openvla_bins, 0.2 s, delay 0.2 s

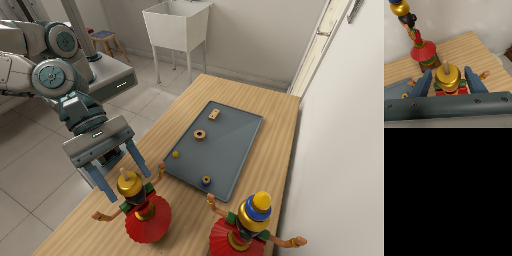R -120 106 349, 53 84 5, -74 50 -45, 61. Base. Camera 596, -2 -70 -72

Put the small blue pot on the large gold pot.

116 115 134 128 129 129 142 128 128 128
